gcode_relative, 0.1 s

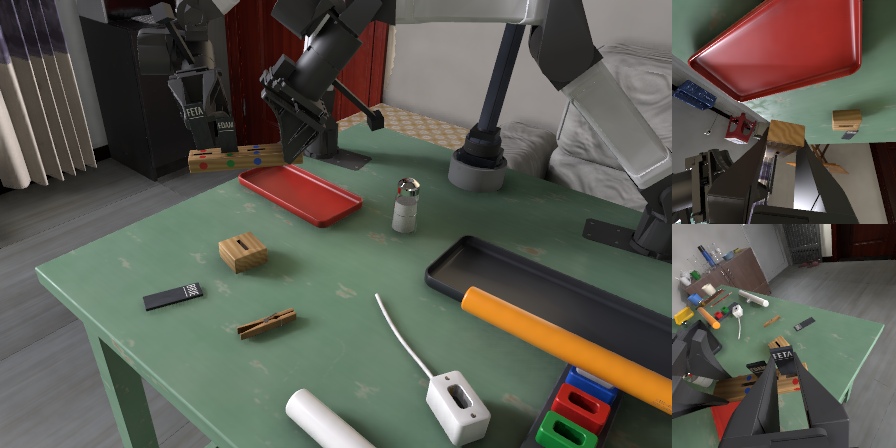R 349 -344 165, 66 63 -41, 63 -76 -16, 24. L 273 -231 101, 37 -47 -80, 78 63 -1, 36. Camera 854 173 429, -74 -40 -55, -50 87 4

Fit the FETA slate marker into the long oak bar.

T1 G91 G1 X0.0 Y0.0 Z0.0 A0.0 B0.0 C0.0 S13.8
T2 G91 G1 X0.0 Y0.0 Z0.0 A0.0 B0.0 C0.0 S25.5
